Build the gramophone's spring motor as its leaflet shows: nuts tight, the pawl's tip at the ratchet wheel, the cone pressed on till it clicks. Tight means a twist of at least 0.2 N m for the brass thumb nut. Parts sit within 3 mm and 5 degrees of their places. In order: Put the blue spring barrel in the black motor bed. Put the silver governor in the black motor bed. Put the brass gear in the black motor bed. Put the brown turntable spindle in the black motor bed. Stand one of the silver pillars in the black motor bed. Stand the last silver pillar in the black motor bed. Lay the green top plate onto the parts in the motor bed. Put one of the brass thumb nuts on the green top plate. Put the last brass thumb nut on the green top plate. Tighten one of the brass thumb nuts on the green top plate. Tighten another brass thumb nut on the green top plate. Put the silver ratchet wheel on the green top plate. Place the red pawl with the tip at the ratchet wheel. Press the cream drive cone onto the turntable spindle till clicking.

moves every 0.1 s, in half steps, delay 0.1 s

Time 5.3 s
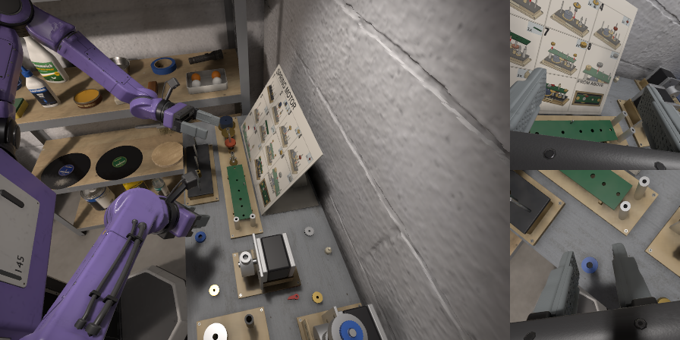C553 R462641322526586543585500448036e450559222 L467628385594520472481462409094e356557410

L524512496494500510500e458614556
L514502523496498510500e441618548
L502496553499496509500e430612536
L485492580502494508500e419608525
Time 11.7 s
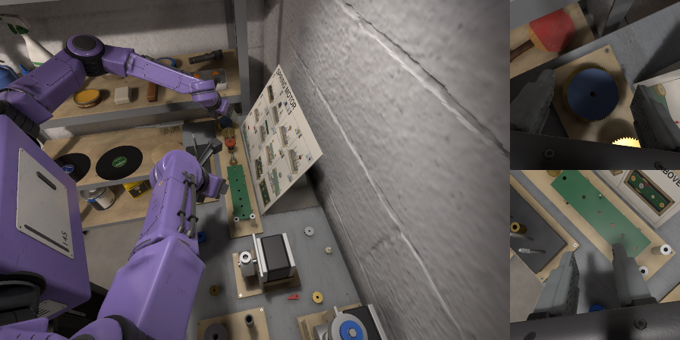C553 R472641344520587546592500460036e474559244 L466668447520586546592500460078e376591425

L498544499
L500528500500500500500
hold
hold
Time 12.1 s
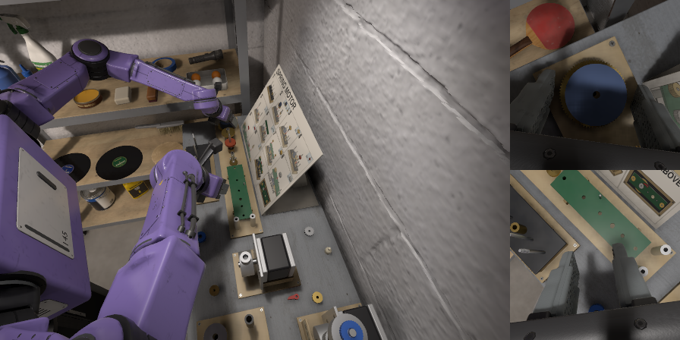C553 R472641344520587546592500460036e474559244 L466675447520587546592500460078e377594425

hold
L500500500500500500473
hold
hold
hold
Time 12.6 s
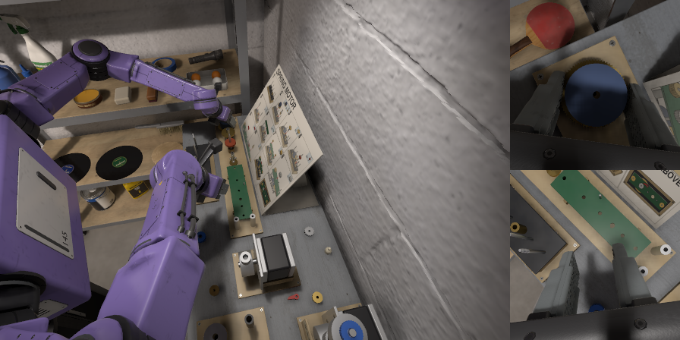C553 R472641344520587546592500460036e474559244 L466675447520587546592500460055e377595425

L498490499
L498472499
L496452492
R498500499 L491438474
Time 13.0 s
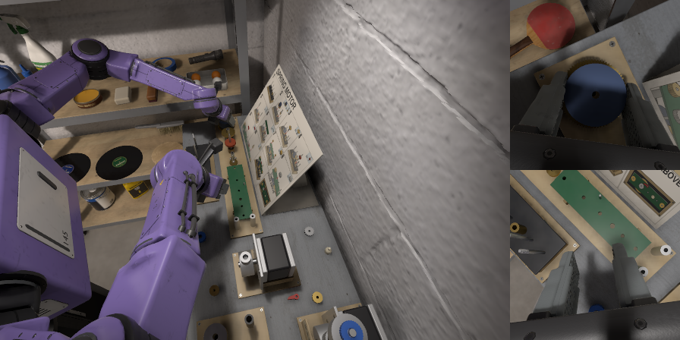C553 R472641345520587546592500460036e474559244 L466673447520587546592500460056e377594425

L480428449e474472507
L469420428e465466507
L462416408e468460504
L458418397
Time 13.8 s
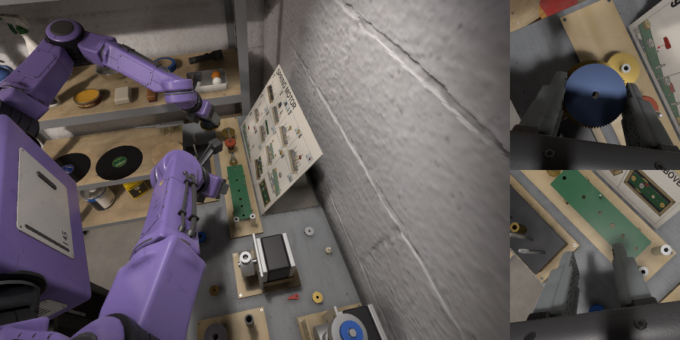C553 R472641344520587546592500460036e474559244 L454648420520586546592500460056e368582426

L453460388
L457482399
L467508421
L478530445
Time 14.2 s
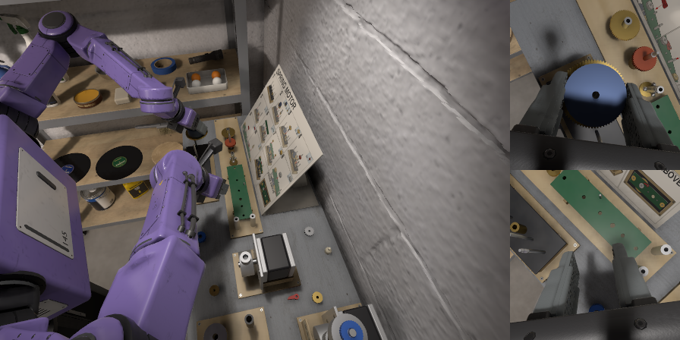C553 R472641344520587546592500460036e474559244 L447642401520586546592500460056e369576424

L489536470
L495524488
L497510495
hold
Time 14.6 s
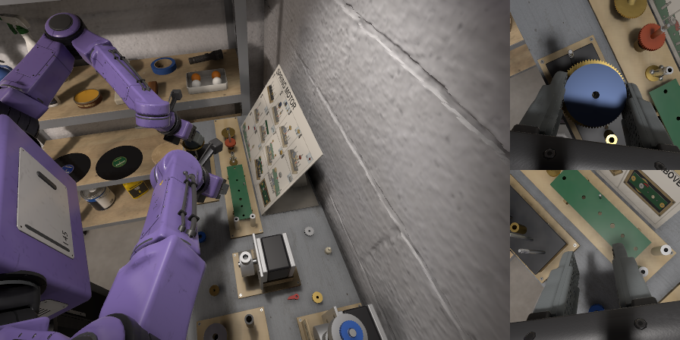C553 R472641344520587546592500460036e474559244 L445648396520587546592500460056e372577424

hold
hold
hold
L498500499
L498504499
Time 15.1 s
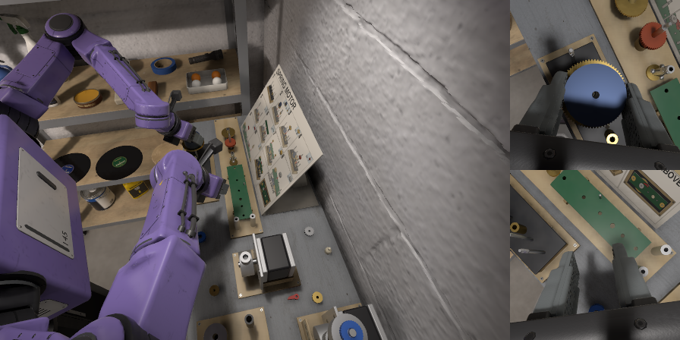C553 R472641344520587546592500460036e474559244 L445648396520587546592500460056e372577424

L497508497
L498510499
L498510499
L498508499
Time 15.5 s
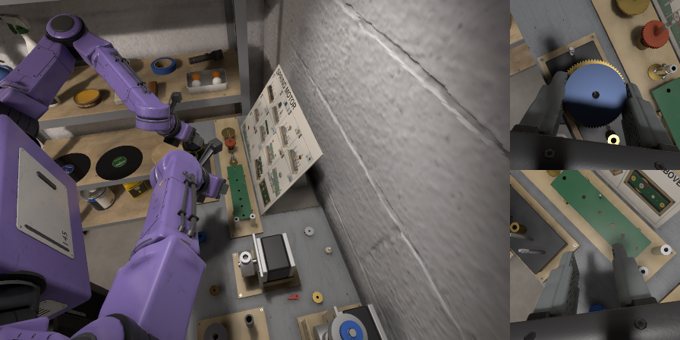C553 R472641344520587546592500460036e474559244 L444650396520587546592500460056e373578424

L498504499
hold
hold
hold
L500514497
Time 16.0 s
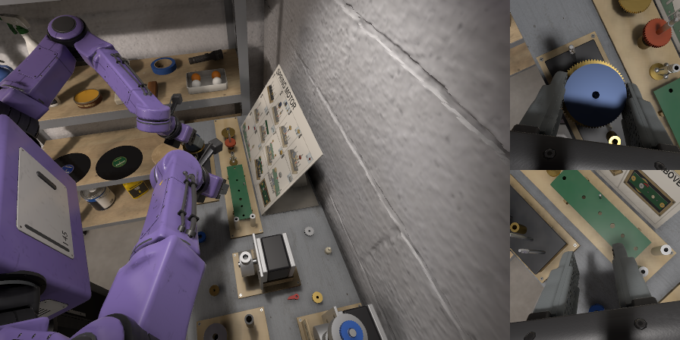C553 R472641344520587546592500460036e474559244 L444651396520587546592500460056e373578424

L500532497
L500550500
L500558500
L498560499
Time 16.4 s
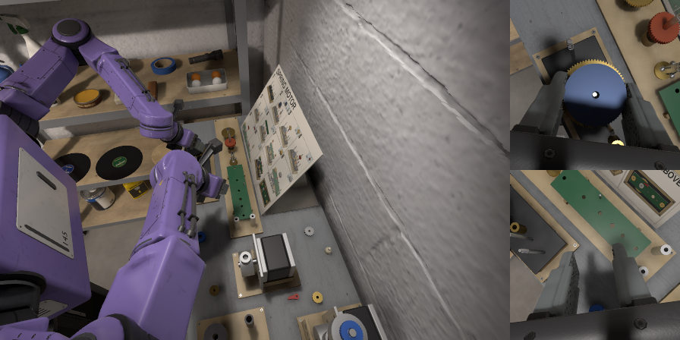C553 R472641344520587546592500460036e474559244 L444657396520587546592500460056e375581424

L498556499
L498546499
L498534499
L498520499
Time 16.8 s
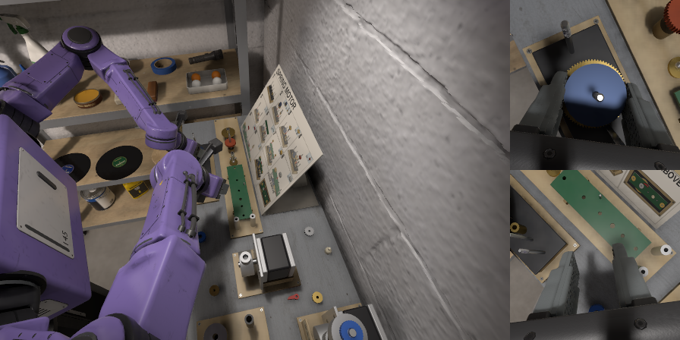C553 R472641344520587546592500460036e474559244 L444666396520587546592500460056e377585424

hold
hold
hold
hold
L497502497
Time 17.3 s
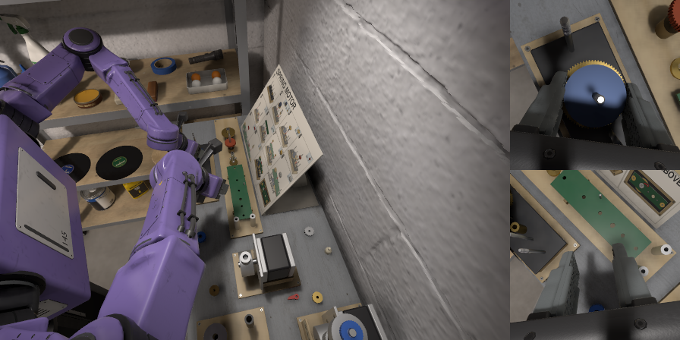C553 R472641344520587546592500460036e474559244 L444667396519587545592500461056e378586424

L497496497503502500500
L497496497503492500500
L497494497503482500500
L497496497501474498500
L498498499500470500500
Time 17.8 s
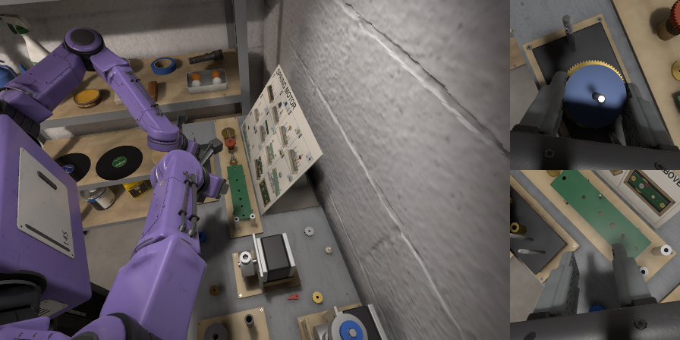C553 R472642344520587546592500460036e474559244 L444667396517587547594500465056e379586423

L498502499500478500500
L498504499
L500504497
L498502499
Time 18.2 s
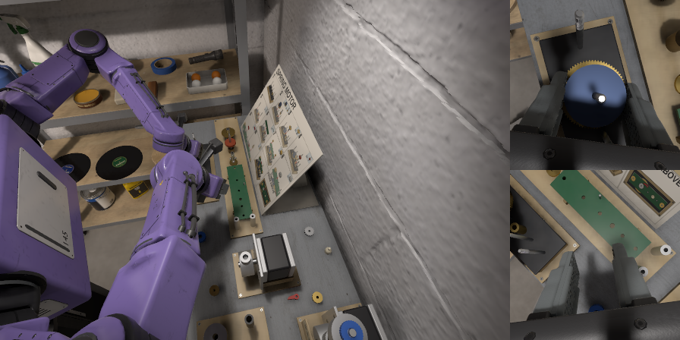C553 R472641344520587546592500460036e474559244 L444668396511587549598500478056e382587422

hold
L500500497
hold
hold
L498498499
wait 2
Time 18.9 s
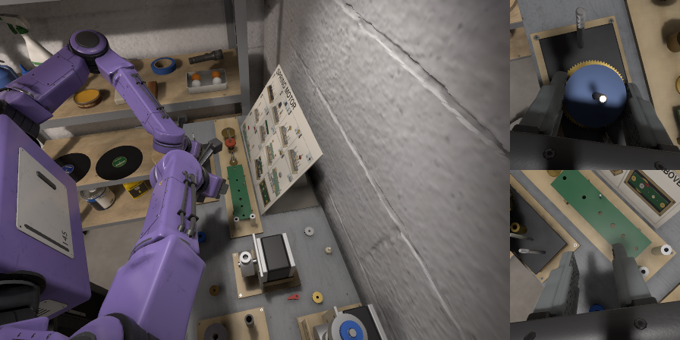C553 R472641344520587546592500460036e474559244 L444668396511587549598500478056e382587422

hold
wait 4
L498498499500500500510
hold
hold
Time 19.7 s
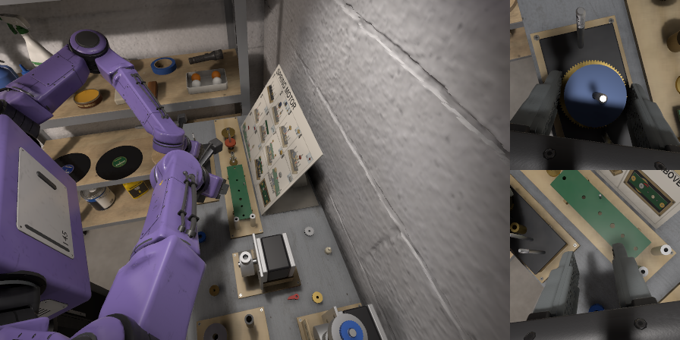C553 R472641344520587546592500460036e474559244 L444668396511587549598500478066e382587422

L500490500500502500500
L503472500500506500500
L506450502500516500500
L507434504500526500500
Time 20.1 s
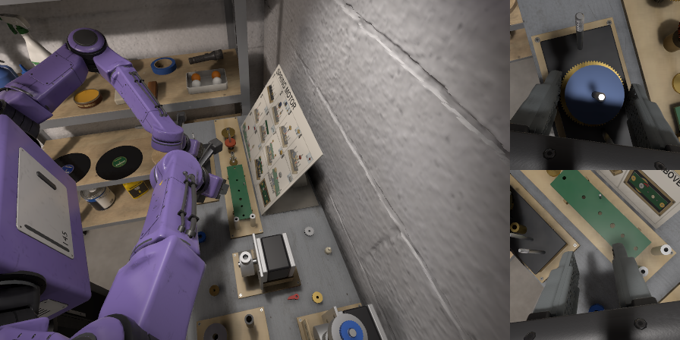C553 R472641344520587546592500460036e474559244 L444665396512587549597500476066e382586422

R500504516500498500500 L514424512500536500500
R502510541500496500500 L523422522500540500493
R507520573500494500500 L533432538499544502500
R510528600500492500500 L543446552499544502489
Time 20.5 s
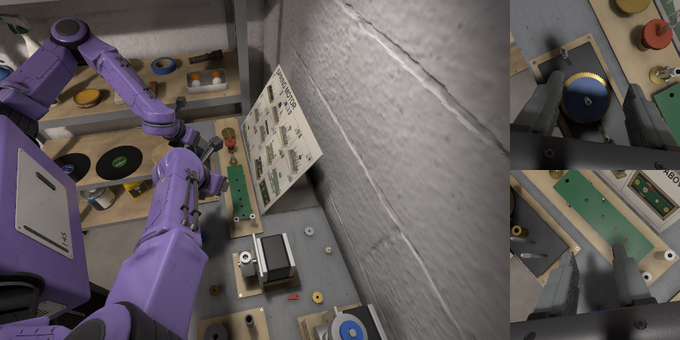C553 R472642348519587546592500461036e474559246 L447653398522587545590500457058e374580424

R511534618500490500500 L551466561500544500500
R510538628500488500500 L554484566498544499493
R510538631500486500500 L556500567498544499500
R510540631500486500500 L556512567500544500493
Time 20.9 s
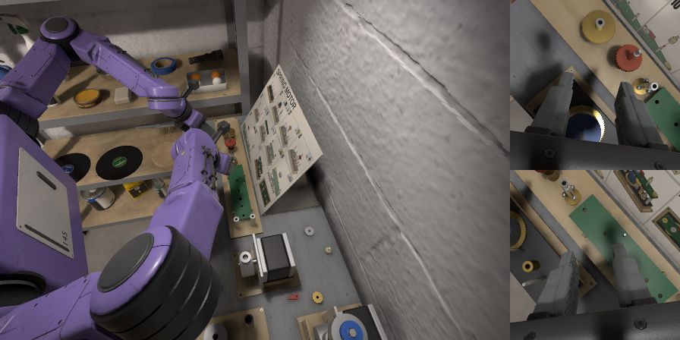C553 R474648368516587546594500467036e476565264 L456647408532587537575500434044e366580426

R510540625500488500500 L556522565500544500500
R509540617500490500500 L554530563500544500500
R507536597501490498500 L548536558500542500500
R507534576501492498500 L541538550500538497500
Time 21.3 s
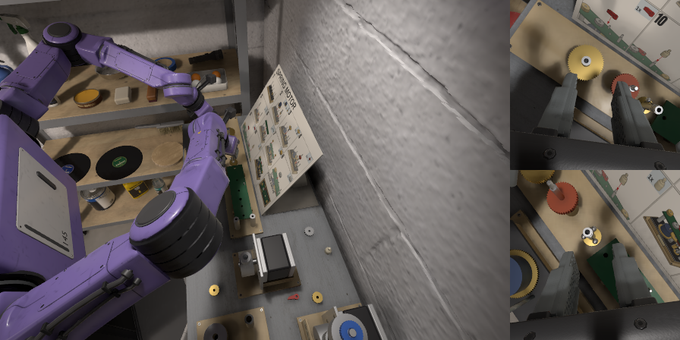C553 R475655389513588546596500474036e473576283 L465651420540587527556500417037e364584427

R506526549 L533536538500532497500
R502514525 L524532528500526500500
L516524516500518500500
hold
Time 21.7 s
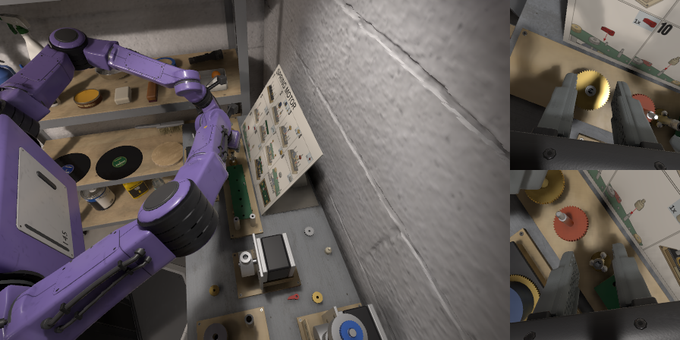C553 R476660397512588547597500476036e470583292 L471657426545587519539500408037e365588428

hold
hold
R500504500 L500500500
R500520500
R500540497500498500500
